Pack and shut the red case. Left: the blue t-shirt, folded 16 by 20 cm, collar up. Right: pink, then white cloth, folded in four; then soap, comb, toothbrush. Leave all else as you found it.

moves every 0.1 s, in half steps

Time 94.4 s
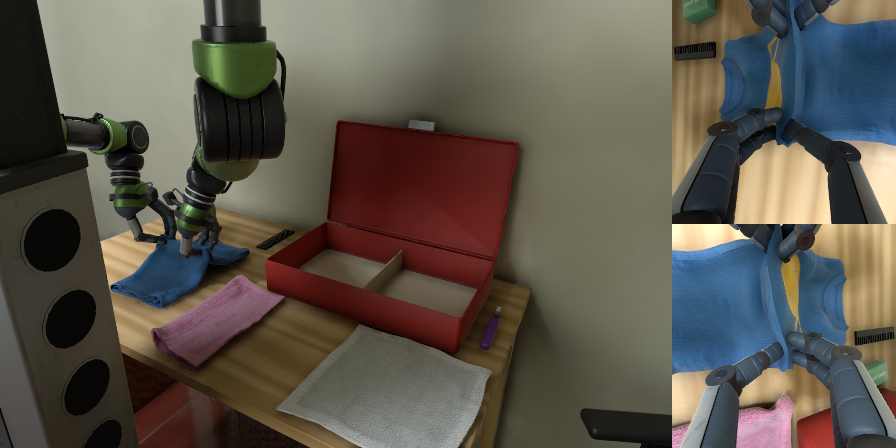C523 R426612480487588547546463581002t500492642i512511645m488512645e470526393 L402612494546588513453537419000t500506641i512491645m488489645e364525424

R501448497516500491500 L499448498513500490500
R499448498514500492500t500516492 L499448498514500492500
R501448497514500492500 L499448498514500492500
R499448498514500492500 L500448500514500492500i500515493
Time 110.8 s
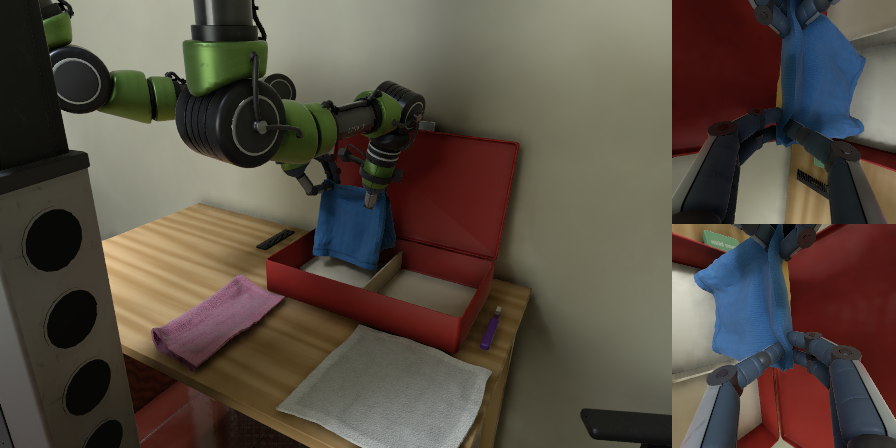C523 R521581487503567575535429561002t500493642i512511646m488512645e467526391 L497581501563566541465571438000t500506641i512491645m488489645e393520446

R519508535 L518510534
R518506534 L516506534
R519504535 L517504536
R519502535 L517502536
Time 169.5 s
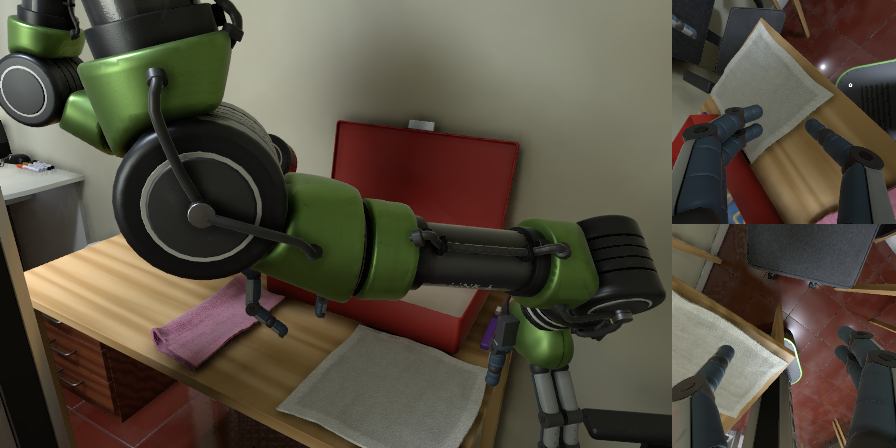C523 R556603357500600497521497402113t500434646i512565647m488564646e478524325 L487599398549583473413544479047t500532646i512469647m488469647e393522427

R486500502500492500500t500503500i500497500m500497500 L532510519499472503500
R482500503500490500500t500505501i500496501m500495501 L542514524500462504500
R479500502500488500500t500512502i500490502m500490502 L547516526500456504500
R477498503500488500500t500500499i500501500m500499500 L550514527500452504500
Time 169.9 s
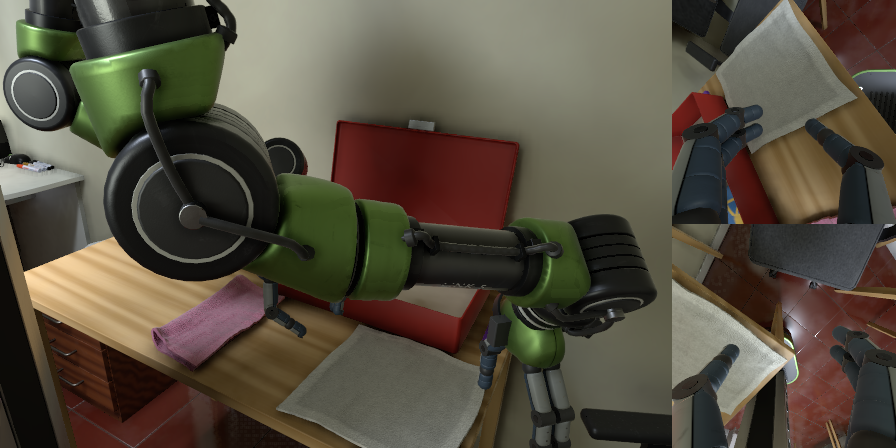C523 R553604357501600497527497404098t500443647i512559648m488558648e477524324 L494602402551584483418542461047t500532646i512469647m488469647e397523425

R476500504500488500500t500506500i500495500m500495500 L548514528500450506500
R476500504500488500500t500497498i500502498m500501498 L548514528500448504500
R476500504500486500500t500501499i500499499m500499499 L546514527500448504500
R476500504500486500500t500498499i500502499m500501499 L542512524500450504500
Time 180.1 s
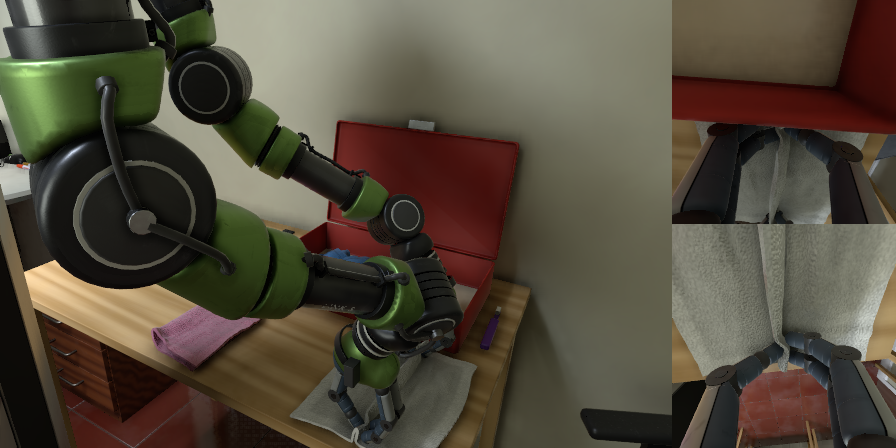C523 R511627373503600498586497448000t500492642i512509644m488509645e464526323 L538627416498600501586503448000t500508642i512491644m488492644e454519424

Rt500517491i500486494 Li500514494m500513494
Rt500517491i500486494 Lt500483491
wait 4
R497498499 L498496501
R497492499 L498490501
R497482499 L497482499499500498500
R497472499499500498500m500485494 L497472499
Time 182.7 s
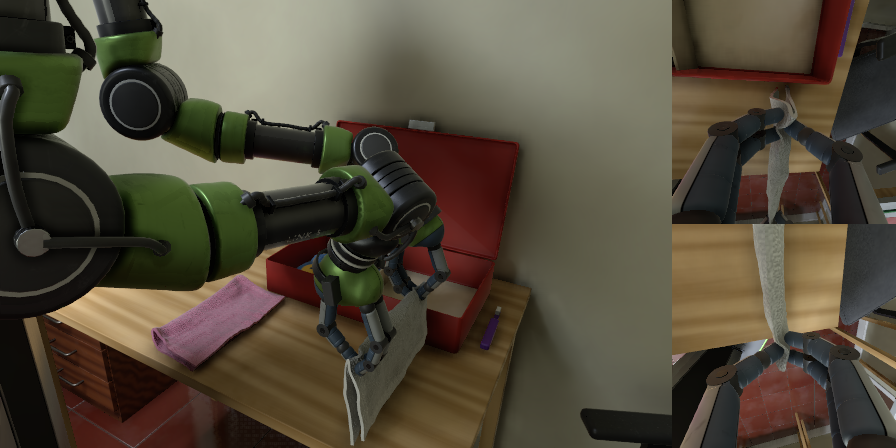C523 R508599375516598491585482450000t500492642i512509645m488509645e452525313 L534599418511599494585487449000t500508642i512492644m488492644e429525424

R469476515494500490500 L468474517493498488500
R465478519493498488500 L463478520493498488500
R461486521493498488500 L459486521493498488500
R461492521493498488500 L458492524493500488500
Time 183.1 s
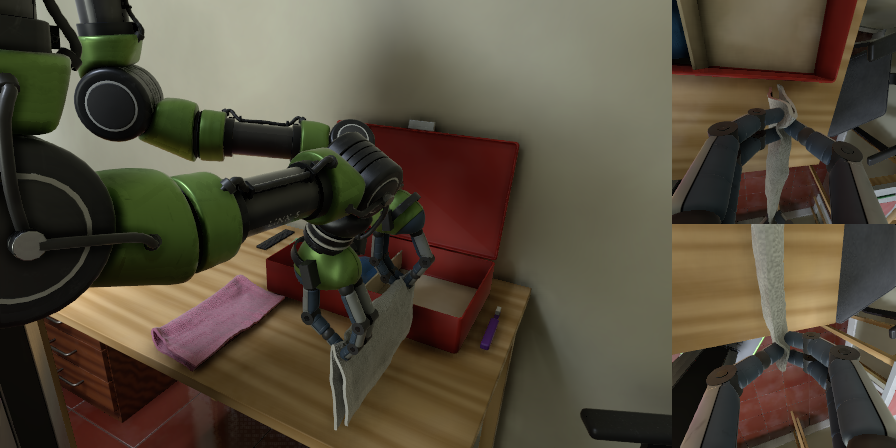C523 R503596377522597487584474452000t500492642i512509645m488509645e451525310 L528595421518598490585480451000t500508642i512492644m488493644e421526424

R461504521494498490500 L460504523494500490500
R461512521495500489500 L460512523494500490500
R459520521496500491500 L459520521494498490500
R461526521494500492500 L460524523495498489500t500483491
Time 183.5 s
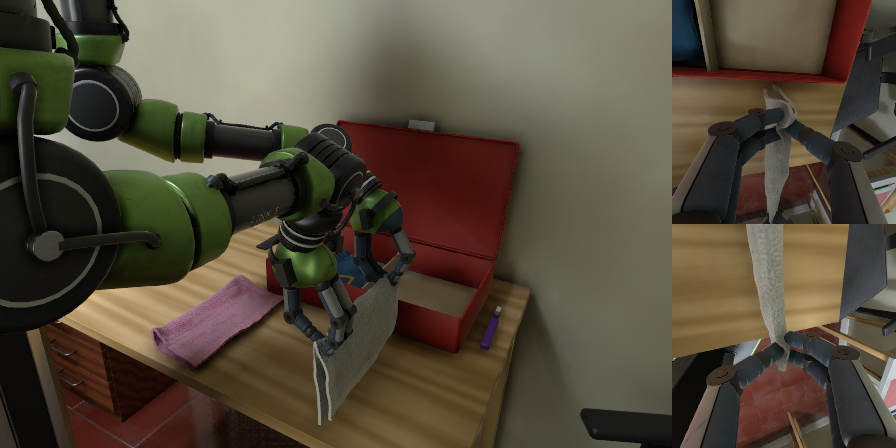C523 R497598381528595484582468453000t500492642i512509645m488509645e453524308 L522597425523596487584473452000t500509642i512492644m488493644e414526422

R461528521494498492500 L459528521496498491500
R461530521 L459530521496500491500
R460532519497500493500 L461532521495500493500
R463534520498500494500 L461534521495500493500
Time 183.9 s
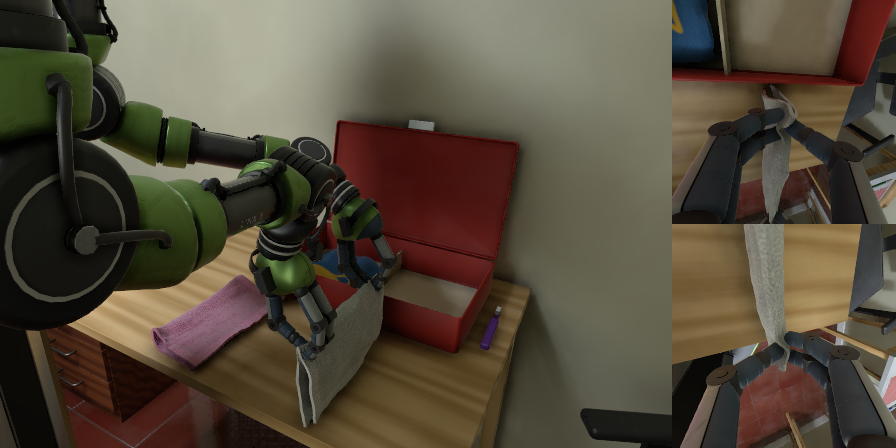C523 R491603384532593482581463454000t500492642i512509645m488509645e455525308 L516602428528595484582468453000t500509642i512492644m488493644e409525420

R463536520497500493500 L463536520498500494500
R463538520498500494500 L463538520498500494500
R463538520498500494500 L463540520498500494500
R463540520498500494500 L463540520495500493500
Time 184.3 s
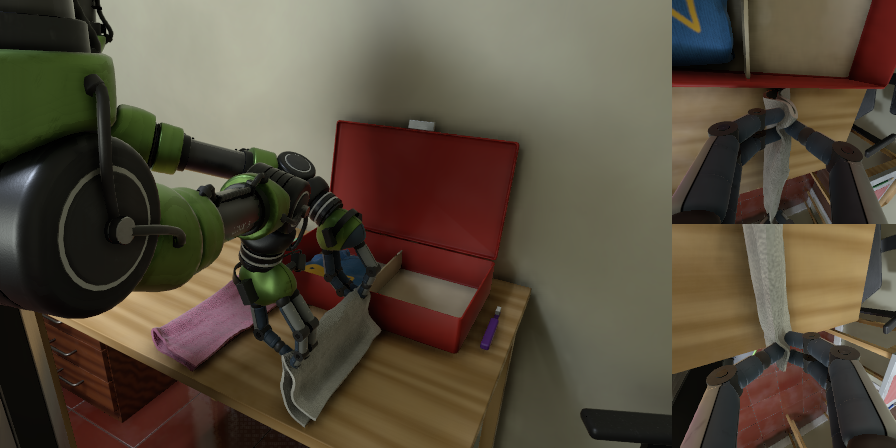C523 R485609387536591480579459455000t500492642i512509645m488509645e458525311 L510609431531594483581465454000t500509642i512492644m488493644e407525418

R463538520498500494500 L463538520497500493500
R463536520498500494500 L463536520498500494500
R462534518498500494500 L463534520498500494500
R463534520 L465532519498500494500
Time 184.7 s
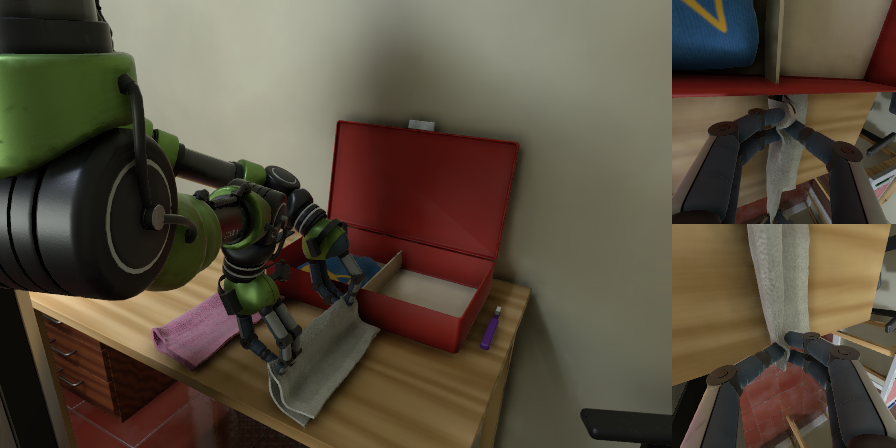C523 R479615391539590478578456456000t500492642i512509645m488509645e459526315 L504615435534592481580461454000t500509642i512492644m488493644e407525417

R463532520498500496500 L465532519498500494500
R462532518497500497500 L465532519498500494500
R463530520496500495500 L463532520
R464530517 L464530522497500497500
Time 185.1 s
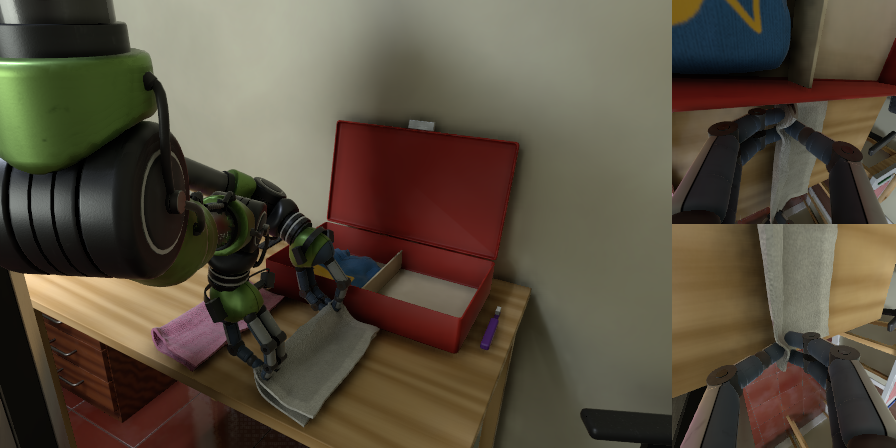C523 R473620394541588477577453457000t500492642i512509645m488509645e460526321 L498620438537591480579458455000t500509642i512492644m488493644e409525416

R466528518498500496500 L467528520497500497500
R469524515498500496500 L470524517497500497500
R477518512 L477518512498500496500
R483512507 L483512507
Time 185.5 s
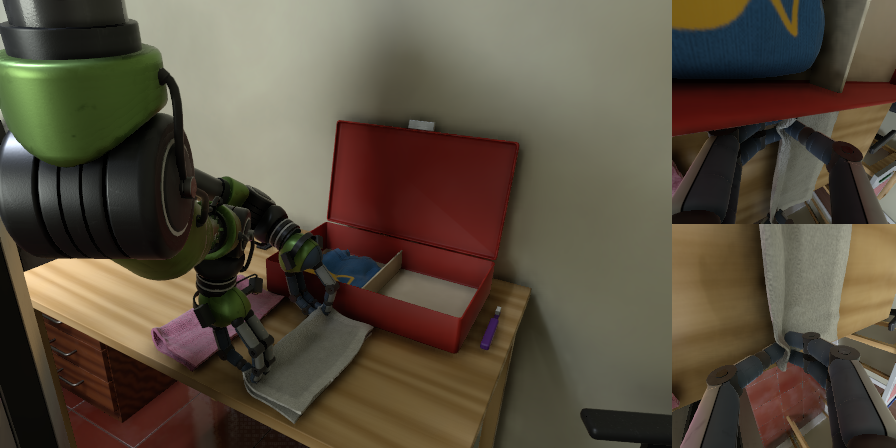C523 R469624397543587476576451457000t500492642i512509645m488509645e460526326 L494624441539590478578456456000t500509642i512492644m488493644e411525416

R491506504
hold
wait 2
R496498500t500517491i500485493 L496496502t500485493i500511496m500511496
R494496500t500511495i500490496m500490495 L493494503t500487494i500509497m500509497
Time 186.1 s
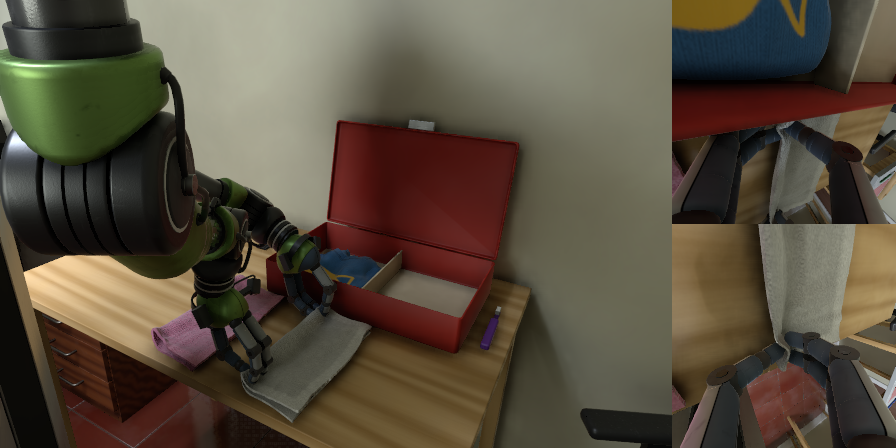C523 R468625397543587476576451457000t500492642i512509645m488509645e460525328 L493624441539590478578455456000t500509642i512492644m488493644e412525416

R492494501t500498500i500501499m500500499 L491494504t500492497i500505499m500504499
R491494504t500490503i500507501m500507501 L491494504t500502500i500497501m500496501
R491494504t500483503i500514501m500514501 L493494503t500514502i500486502m500485502
R491492504t500487504i500510502m500510502 L493492503t500510502i500490502m500490502
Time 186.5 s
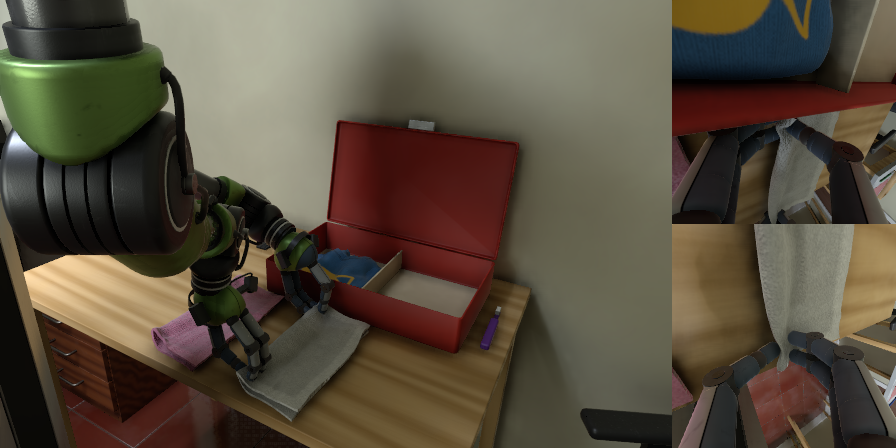C523 R467624398543587476576451457008t500487643i512513645m488512646e460525328 L492624442539590478578455456002t500510643i512491645m488491645e411525415

R491492504t500486502i500513501m500513501 L491492504t500517503i500483502m500483502
R493492503t500491500m500509500 L491492504t500512501i500488501m500488501
R493492503t500494499 L490490502t500509500m500491500
R494490502t500499500i500502500m500502500 L491488499503502501500t500502500i500497500m500497500
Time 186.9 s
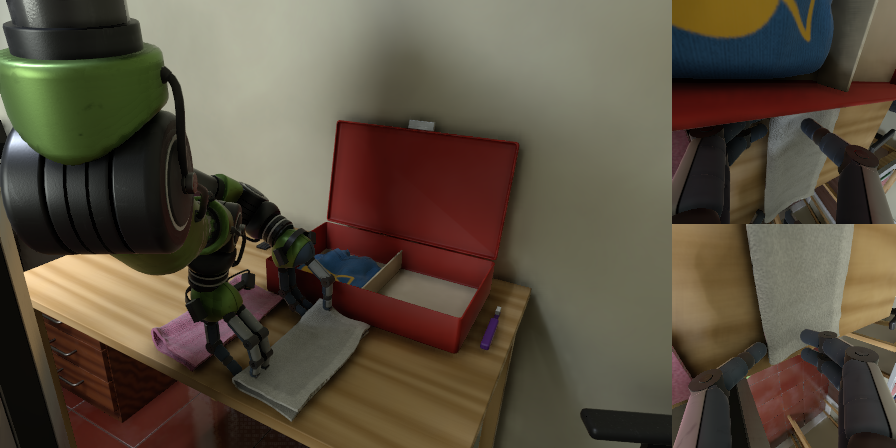C523 R466623398543587476576451457039t500471646i512527647m488527647e460525328 L490622443539590478578455456038t500529646i512473647m488473647e410525414

R494486502502498504500t500499500i500502500m500502500 L487478499504506500500t500501500i500498500m500498500
R492480501502496506500 L483468501505508502500t500501500m500498500
R490472502503494507500 L477460501507512501500t500502500
R490468502502494510500t500499500i500502500m500501500 L475456502507512501500t500502500i500498500m500498500
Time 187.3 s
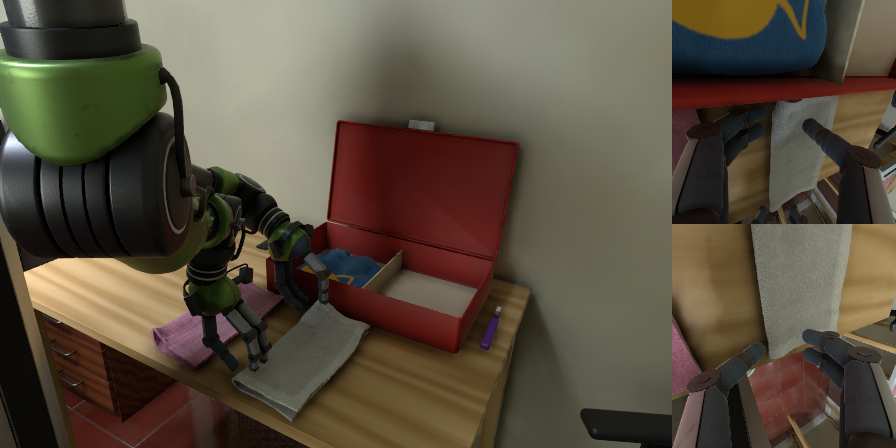C523 R464620399541588477578453458041t500470646i512528647m488528647e460526326 L488618443537590479576457452041t500530645i512472647m488471647e408524411

R491466504502494510500t500499500m500501500 L472456501509514501500
R491466504502494510500t500499500m500501500 L475460502510514502500t500501500
R491468504504494509500t500499500m500501500 L477466501512516502500t500501500m500499500
R493472503504494509500t500499500i500501500m500501500 L479474502512518502500
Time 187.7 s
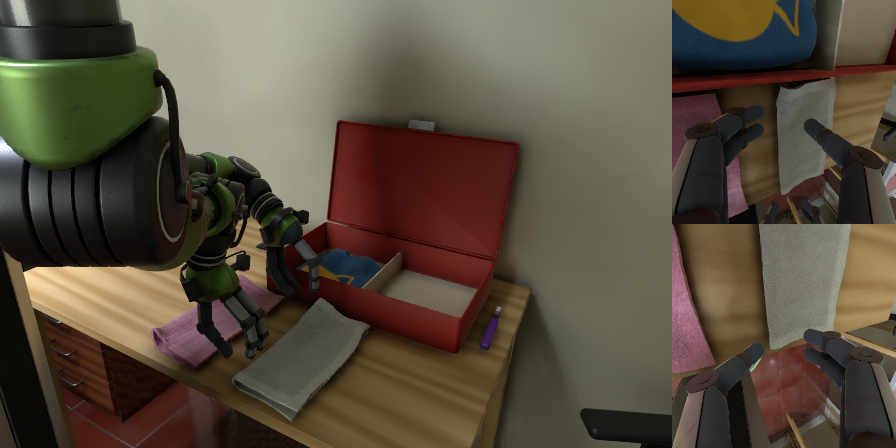C523 R463615400537591480582458460043t500469646i512530647m488529647e460526324 L484612443535592481573461444044t500531645i512470647m488470647e405523406

R494478502504494509500m500501500 L481482501518526501500
R498482501504494509500 L483488501522534502500
R497486499503494507500 L485490500528540499500
R499488498504492505500 L487492501530542499500
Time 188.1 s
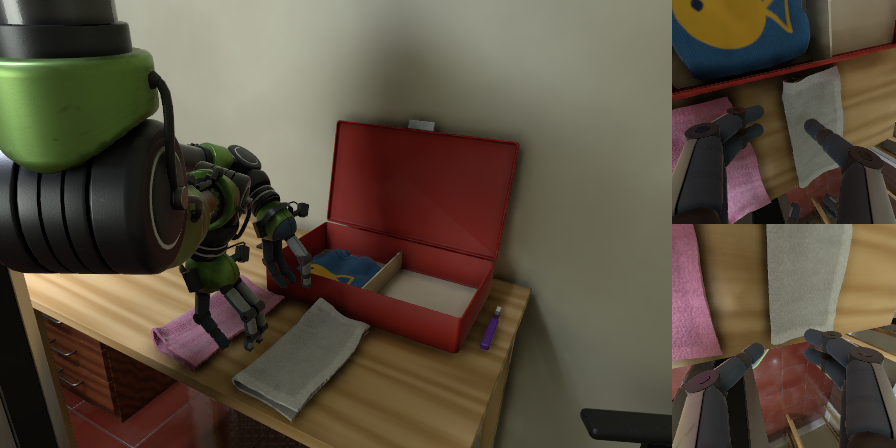C523 R462611400533593483585463462044t500469646i512530647m488530647e460526321 L481609444532594486562468428044t500531645i512470647m488470647e404523405

R498490496503490503500 L487492501530542499500
R498492496505490502500 L487494499530542500500
R500492496505490502500 L487494499530542500500
R500492496506490504500 L488496498530542500500
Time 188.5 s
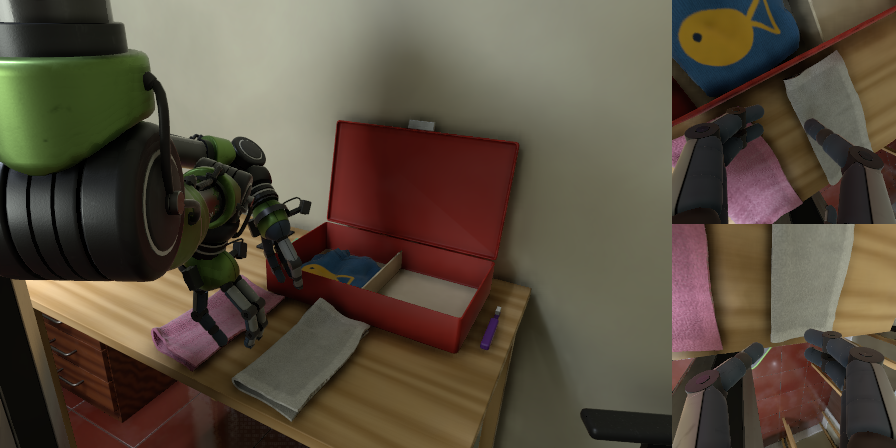C523 R462610400532594487588466466044t500469646i512530647m488530647e460526319 L479608444530595495543482411044t500531645i512470647m488470647e402522404

R500492496506490504500 L489496500530542499500
R498492496506490504500 L491494499528542499500
R498492496505490502500 L489494500526542500500
R500492494505490502500 L491494499524542501500
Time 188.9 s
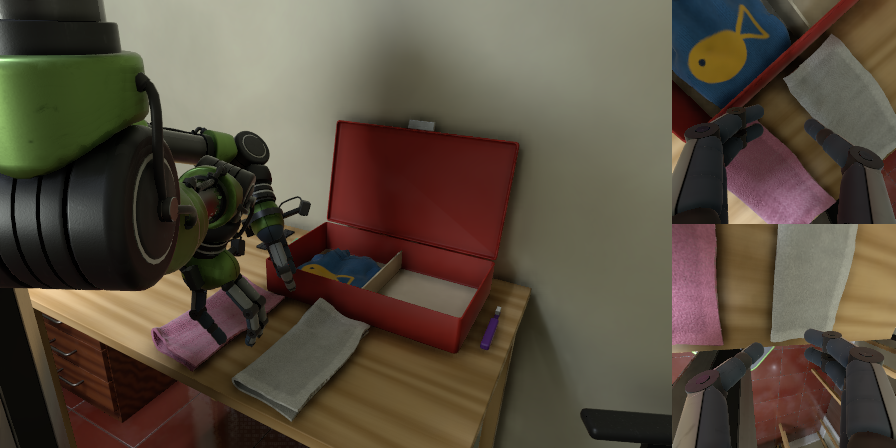C523 R462609400530595492590469470044t500469646i512530647m488530647e460526316 L477608444530595503521497402044t500531645i512470647m488470647e400522405

R500492494505490502500 L492494501522540500500
R501492491505490502500 L492494501520540500500
R501494491505490502500 L492494501520538500500
R501492493505490502500 L491494499520538500500
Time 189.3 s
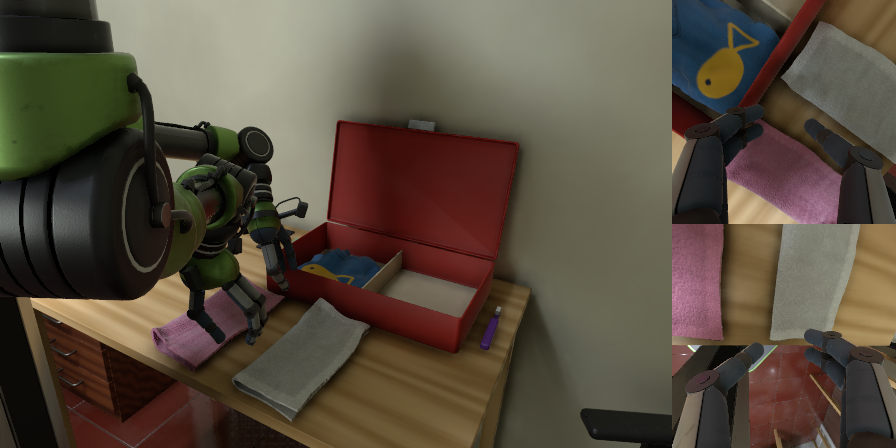C523 R462608399529596496592471474044t500469646i512530647m488530647e460525313 L476607445531595508498509400044t500531645i512470647m488470647e398522405

R501494491506490504500 L491494499520538500500
R501494491506490504500 L491494499518540501500
R501494491506490504500 L492494501518540501500
R501494491505490502500 L492496501518538501500
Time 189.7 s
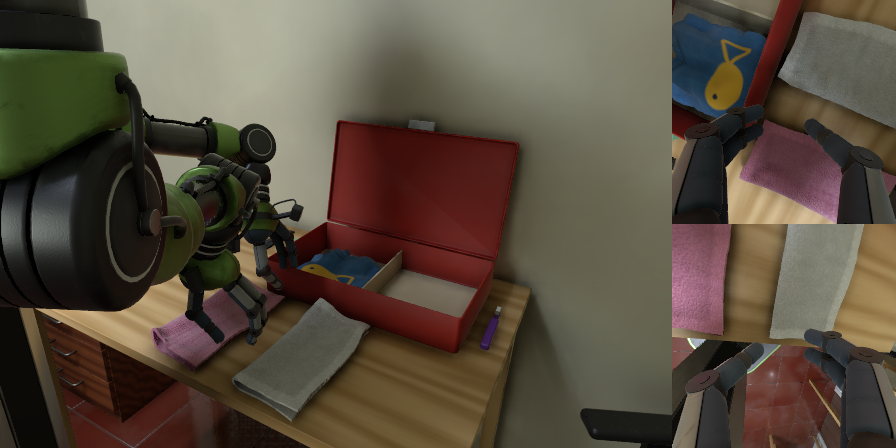C523 R462607398527596501594473479044t500469646i512530647m488530647e460525310 L475606445533594511476519405044t500531645i512470647m488470647e397521406

R502494488505490502500 L492496501516538502500
R502496488505490502500 L492496501516538502500
R502496488505490502500 L492496501515538505500
R502496488505490502500 L492496501515538505500
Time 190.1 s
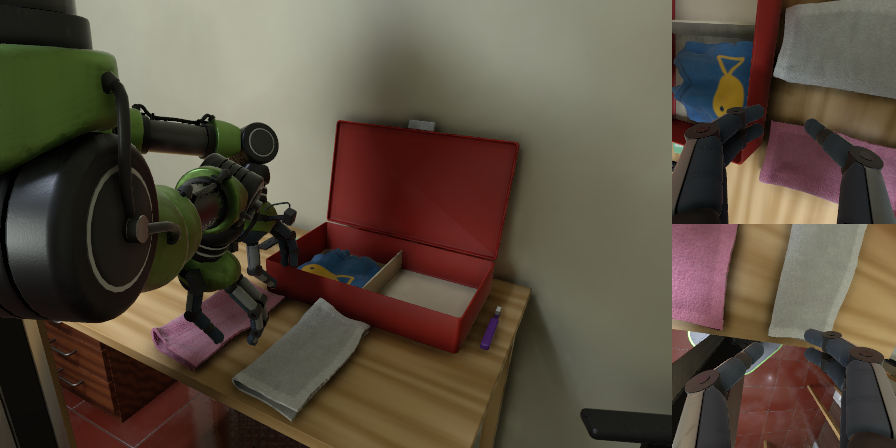C523 R463606396526596505595475482044t500469646i512530647m488530647e459525307 L474605445534593512459526413044t500531645i512470647m488470647e396521407

R503496486505490502500 L490496502515538505500
R503496486506490504500 L492496501515538505500
R505496487506490504500 L489496500515538505500
R505496485506490504500 L489496500515538505500
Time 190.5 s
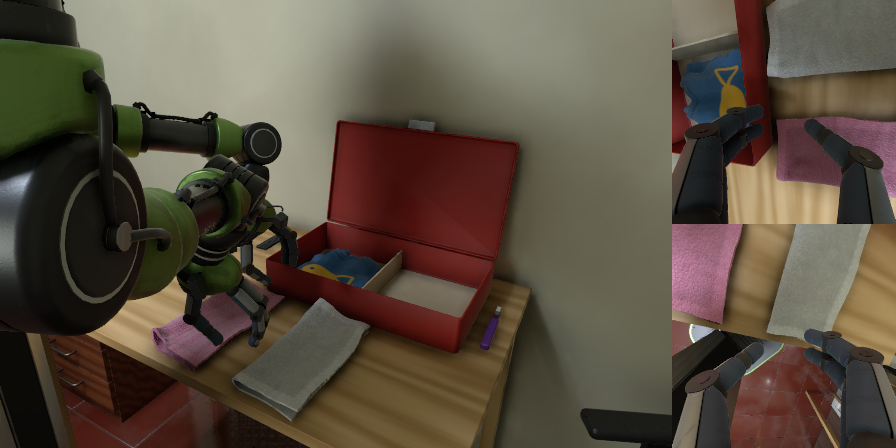C523 R463605394524597510597478488044t500469646i512530647m488530647e459524304 L472605446534593512439532428044t500531645i512470647m488470647e394521408

R505496485505492502500 L490496502513538505500
R505496485505492502500 L490496502511538506500
R506496484505490502500 L490494502512538508500
R508498482505490502500 L488494503511538511500
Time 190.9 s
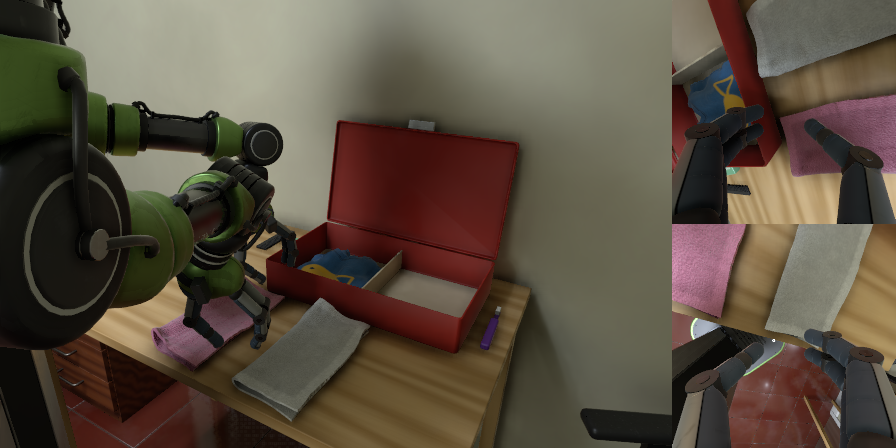C523 R464605392521597514598479492044t500469646i512530647m488530647e457524301 L471604446534593512424534445044t500531645i512470647m488470647e393521409

R508498482505490502500 L488494503511538511500
R508498482505490502500 L487494505511538511500
R508498482505490502500 L486494504511538511500
R509500481506490504500 L487492505513538510500
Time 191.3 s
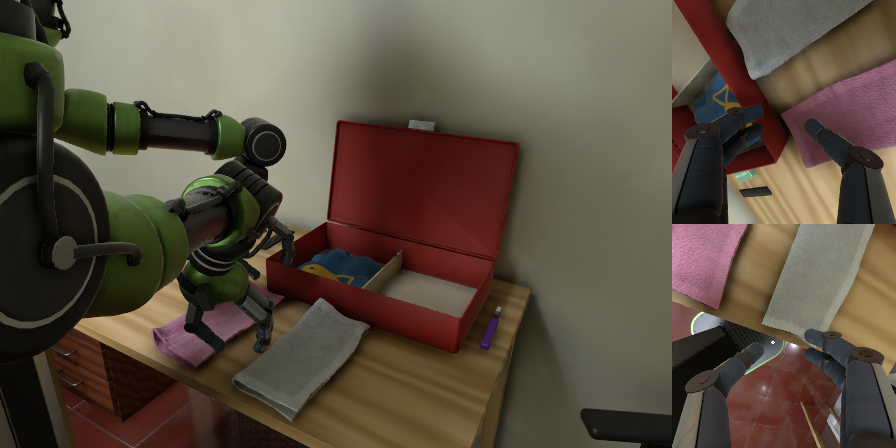C523 R466604389519596518598481497044t500469646i512530647m488530647e456523298 L469603447531595510412532465044t500531645i512470647m488470647e393521410

R511500480506490504500 L484492504513536510500
R511498480503490503500 L484492504513536510500
R511498480503492503500 L484492504510534509500
R509498481503492503500 L487494505508532508500
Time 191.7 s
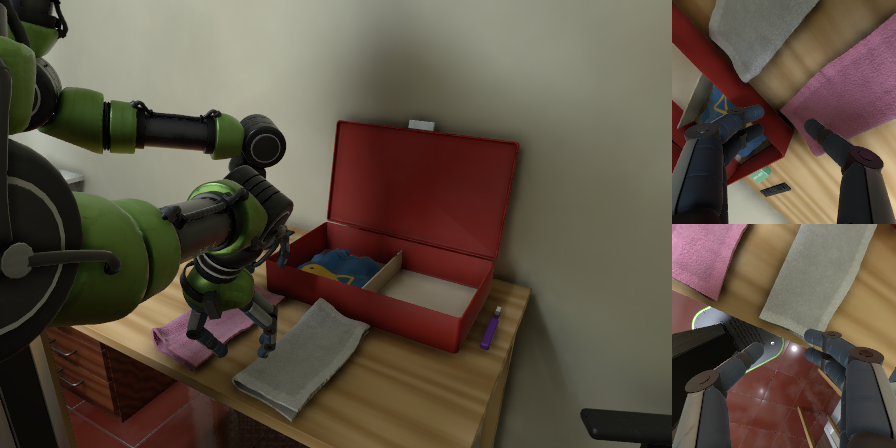C523 R467604386516596522599483502044t500469646i512530647m488530647e453522296 L466602447528595511405529486044t500531645i512470647m488470647e391521411

R507500486 L491496504507524506500
R505500491503496501500 L493496503506516504500
R502500495 L496498500503508503500
hold
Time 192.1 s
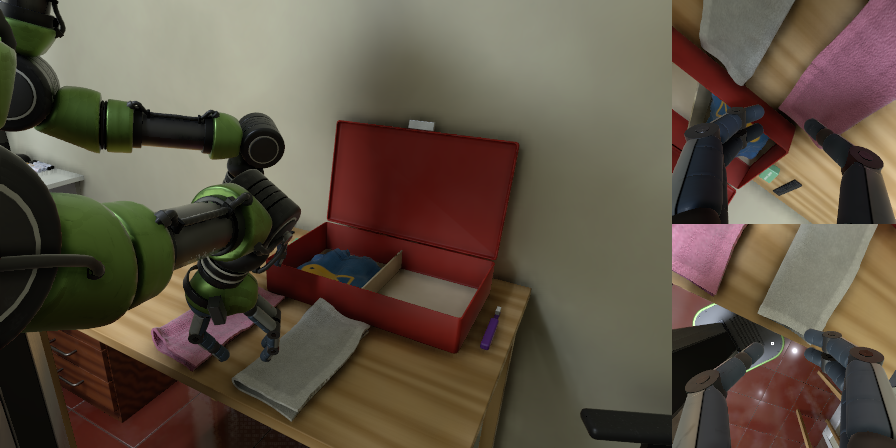C523 R468604384514596524599484505044t500469646i512530647m488530647e451521295 L465602448526596511404527498044t500531645i512470647m488470647e390520412

hold
hold
B500500501
B501503510
R500500500 B504508526
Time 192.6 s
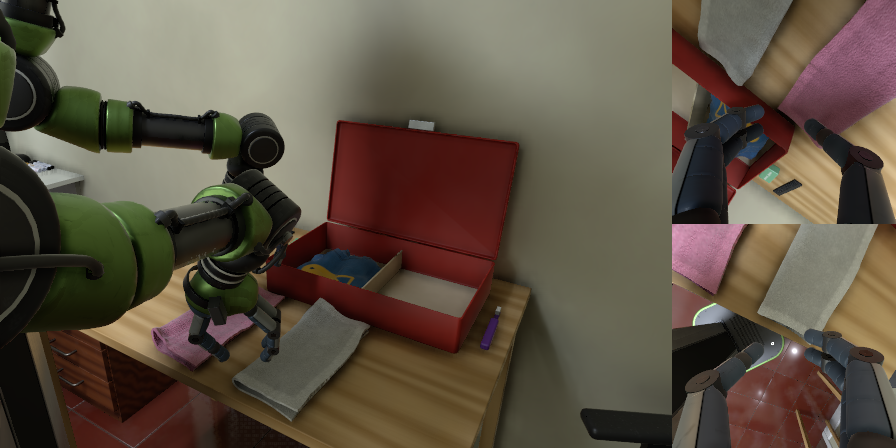C523 R469604384514596524599484505044t500469646i512530647m488530647e452521295 L465602448526596510404526498044t500531645i512470647m488470647e390520412

L499500503 B506514544
B508518557
B508520565
B508520567
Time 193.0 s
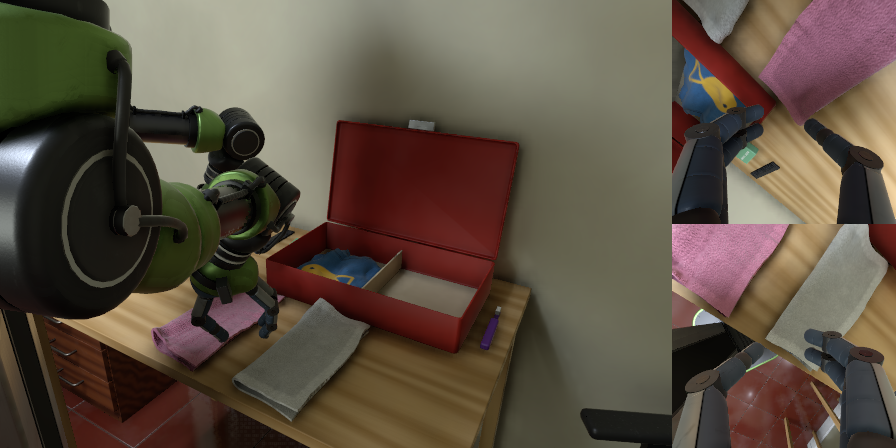C523 R465604399510596526597484520044t500469646i512530647m488530647e462521308 L451602461524596514405526482044t500531645i512470647m488470647e383520414

B508519563
B507516553
B505511537
B502505519
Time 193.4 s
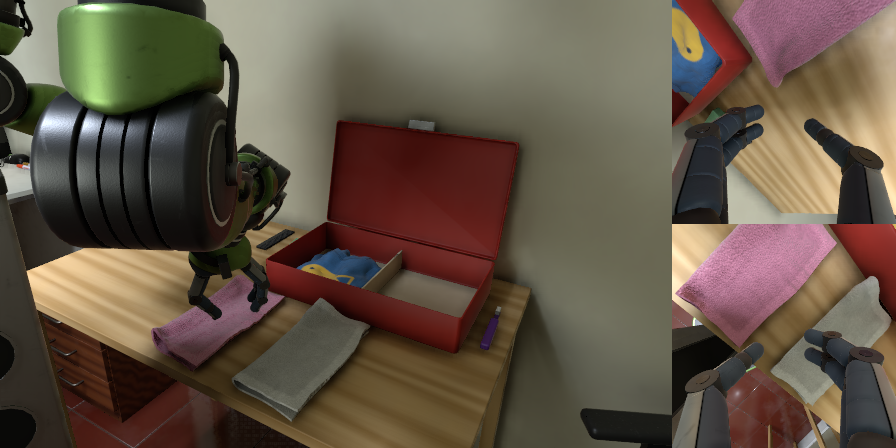C523 R459604413506596526592484535044t500469646i512530647m488530647e470521322 L435602473521596518409526468044t500531645i512470647m488470647e376520415

B505500513
B513496523
B524494541
B532493555
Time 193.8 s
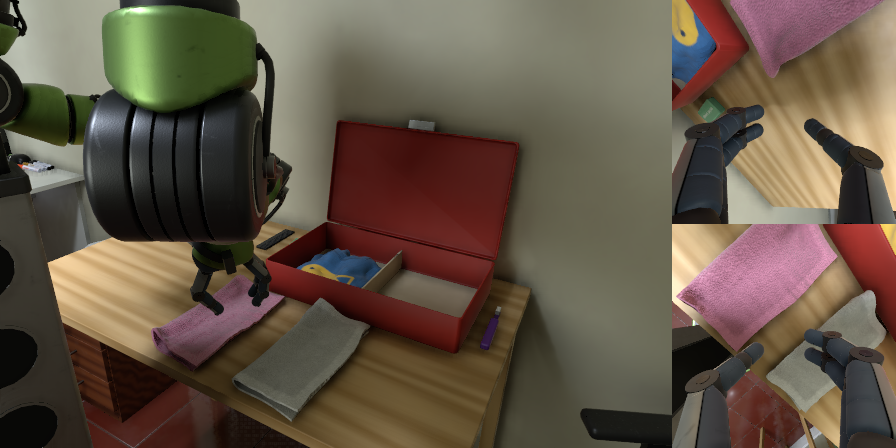C523 R460604417505596528590484541044t500469646i512530647m488530647e479521328 L432601475521596520412527462044t500531645i512470647m488470647e378520414

B535493559
B532493554
B523495540
B511498520
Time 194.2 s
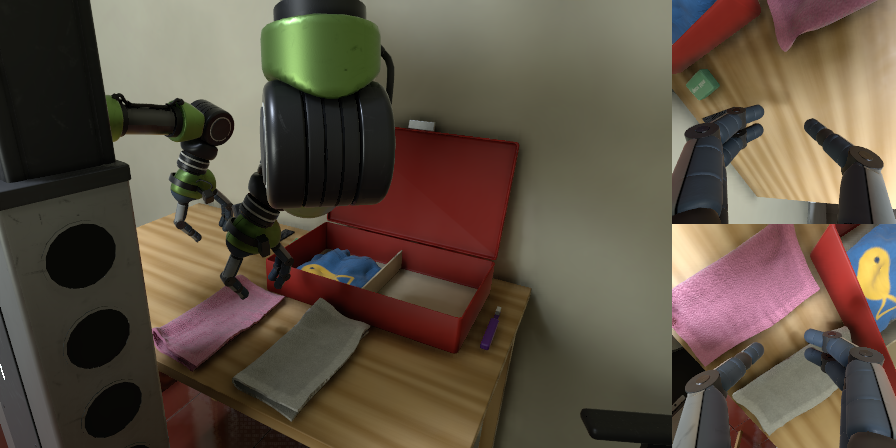C523 R467605431500596527582485554044t500469646i512530647m488530647e497521344 L431602484516596522418526449044t500531645i512470647m488470647e385520414

hold
hold
hold
hold
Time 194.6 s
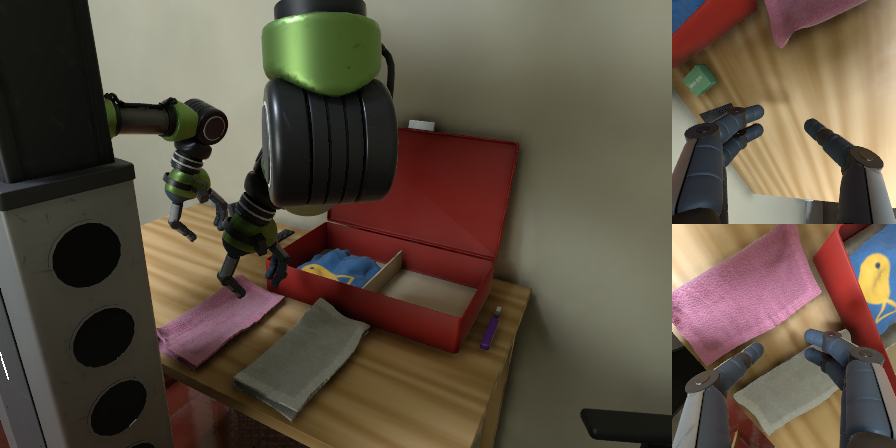C523 R465604430500596528582484555044t500469646i512530647m488530647e498521345 L429601483517596523419527448044t500531645i512470647m488470647e384520414

R507502506500500500500
hold
hold
hold
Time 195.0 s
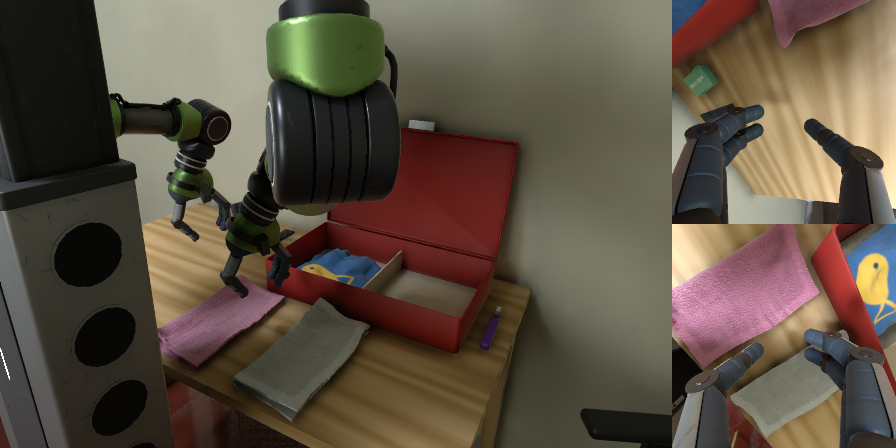C523 R466604431500596528582484555044t500469646i512530647m488530647e498521345 L430602484517596522419526448044t500531645i512470647m488470647e385520414

hold
hold
hold
hold
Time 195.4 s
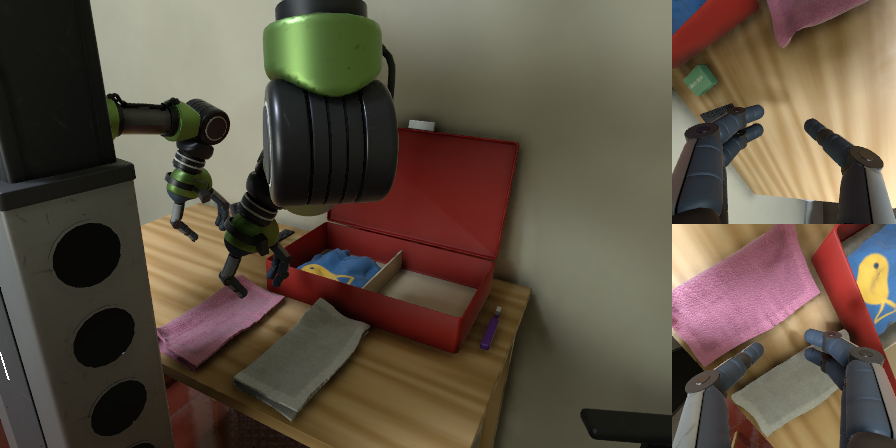C523 R466604431500596528582484555044t500469646i512530647m488530647e498521345 L430602483517596522419526448044t500531645i512470647m488470647e385520414

L502500499500504500500
L503502497502508499500
R497500499500498500500 L508504492501516497500
R497500499500496500500 L511506489503524497500
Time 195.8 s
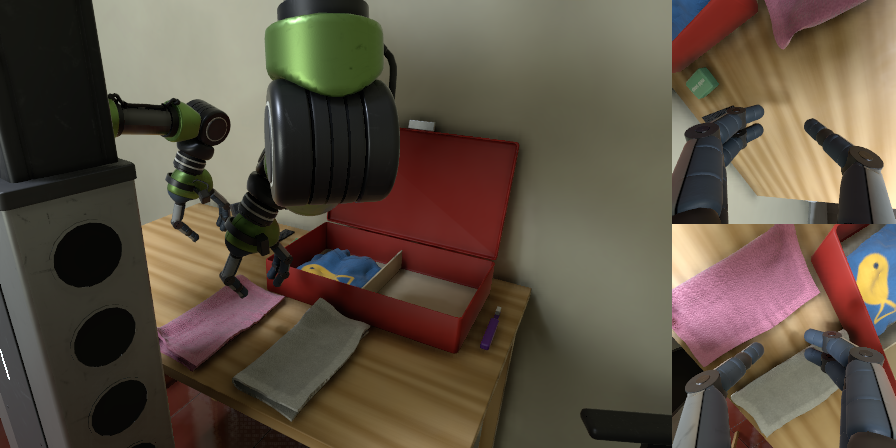C523 R466604431500596528582484555044t500469646i512530647m488530647e498521345 L430602483518596522417527451044t500531645i512470647m488470647e384520414

R497500499500494500500 L514508486502532495500
R498500501500494500500 L515508483504538494500
R496502502500494500500 L516508482504542494500
R496502502500494500500 L514508481504542494500
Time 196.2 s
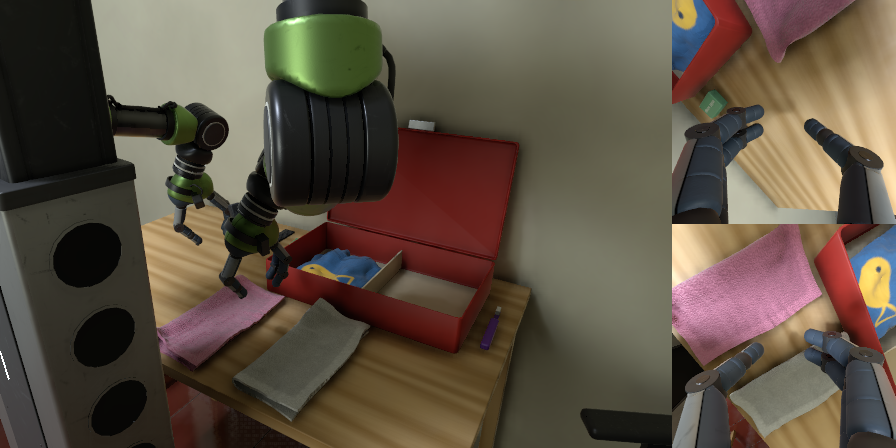C523 R466605431499596528580484558044t500469646i512530647m488530647e498522346 L433603481525595520410530469044t500531645i512470647m488470647e381519413

R496502502500492500500 L514508481504544494500
R496502500499492503500 L511508480504542494500
R496504500499492503500 L511508480506544493500
R496504500 L509508481506542493500
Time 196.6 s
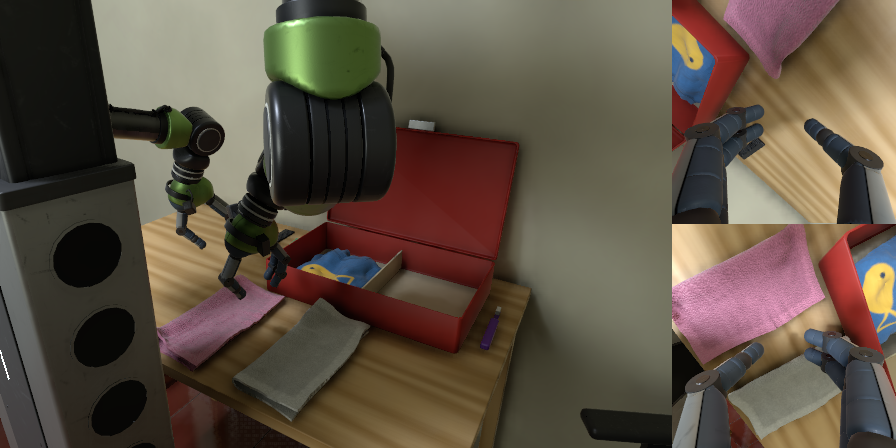C523 R465605431497596527578485561044t500469646i512530647m488530647e497522347 L435605478532594515406533492044t500531645i512470647m488470647e378518412

R496504502500494500500 L509506481504542494500
R496504502500494500500 L508506482505542496500
R496504502500492500500 L507504480506540498500
R496504500500492500500 L504506479506540498500
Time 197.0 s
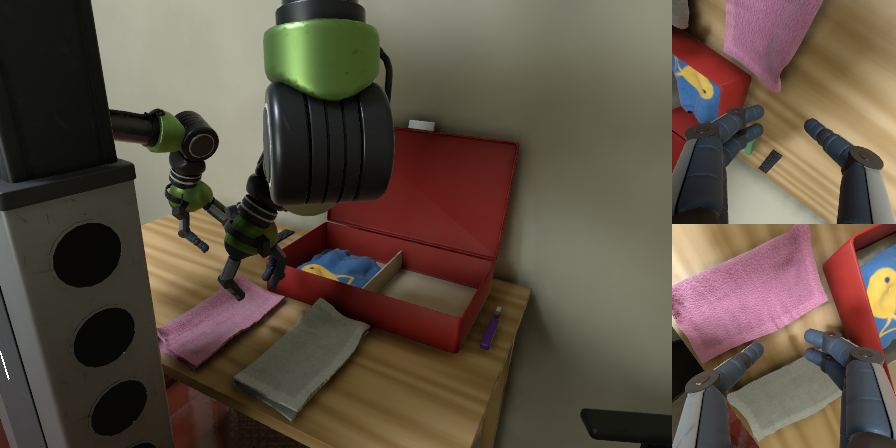C523 R464606431496596527575485564044t500469646i512530647m488530647e497522348 L437606475537592509408536515044t500531645i512470647m488470647e375517411

R496504500 L504504479504540498500
R496504500500494500500 L504504479504540500500
R496506502500494500500 L502504478504540500500
R494506502498492501500 L502504478506540500500
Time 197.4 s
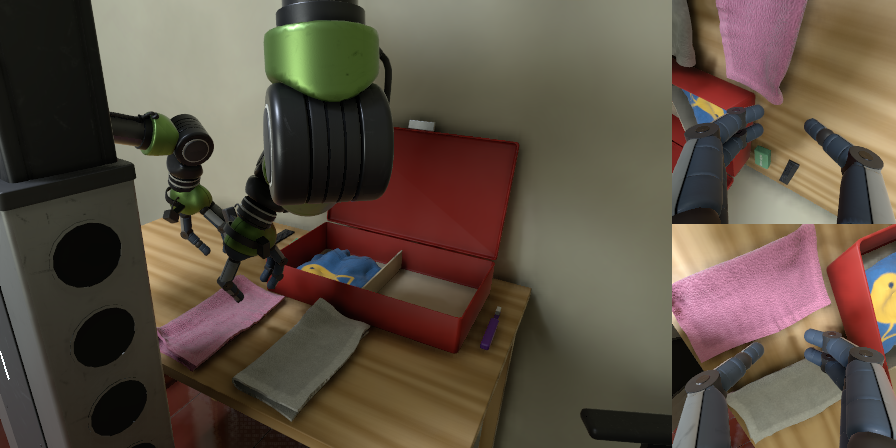C523 R464606431495596527573485566044t500469646i512530647m488530647e497522349 L437606471539592504413535533044t500531645i512470647m488470647e371515411

R494506502 L498504479506542500500
R494506500499494503500 L498504479506542500500
R494506500501494502500 L495504478506542500500
R496506500500492500500 L495504478507544501500
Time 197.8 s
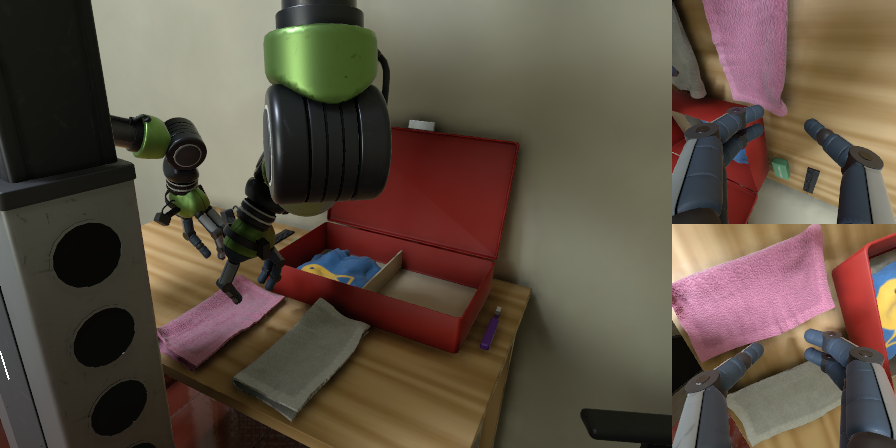C523 R463607432494596526571486569044t500469646i512530647m488530647e497523350 L437607468539592497423534554044t500531645i512470647m488470647e368514410

R496506502500492500500 L495504478507544501500
R496506502500492500500 L495504478507544501500
R494506502500494500500 L493504477507544501500
R494506502500494500500 L493504477508544503500
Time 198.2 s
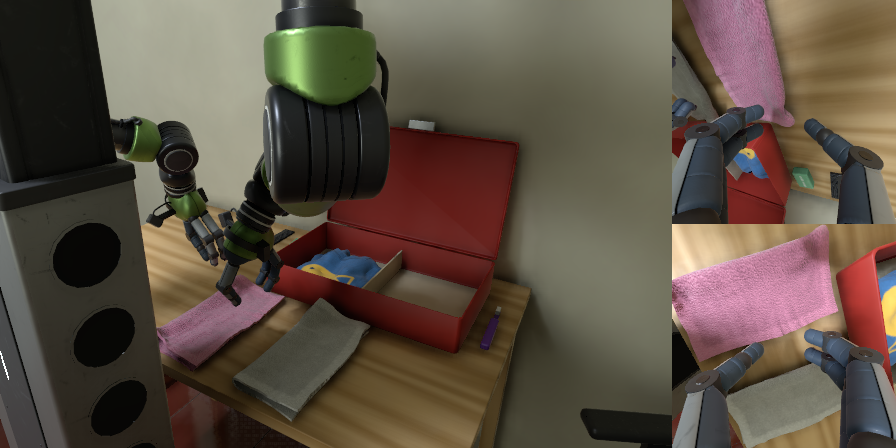C523 R462609432493596526568486572044t500469646i512530647m488530647e497523351 L436608464536593491441531574044t500531645i512470647m488470647e364512410

R494506502500494500500 L492502480510544502500
R494506500499494503500 L492502480510546502500
R494508500499494503500 L488502481510546502500
R494508500498492501500 L488502481510548504500
